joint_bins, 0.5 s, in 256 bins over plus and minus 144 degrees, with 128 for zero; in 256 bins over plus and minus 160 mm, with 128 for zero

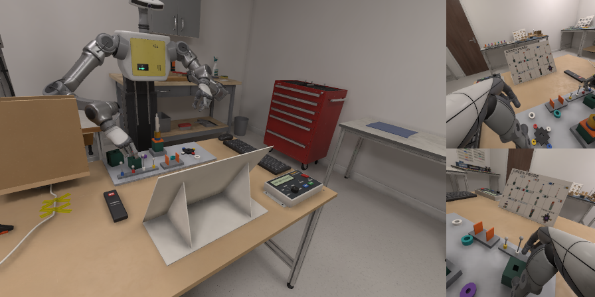R joints 23 47 -32 99 52 -50 33, 654 -284 79, -6 36 -93, 99 14 -1, 33, tips 14 17 124, 16 85 126, 7 47 80, -11 43 71. L joints 35 37 -40 126 30 -82 75, 597 79 244, 0 -40 -91, -100 0 0, 23, tips 15 -23 122, 17 -78 124, 7 -47 80, -11 -43 71. Torso joints 721. Base. Camera 1585 -525 557, -70 58 -42, 60 80 10

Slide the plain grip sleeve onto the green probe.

127 126 127 125 127 130 127 80 128 128 128 128 128 128 128 128 128 128 128 128 128 128 128 128 128 128 128 57 128 128 128 128 128 128 128 128 128 128 128 128 128 128 128 128
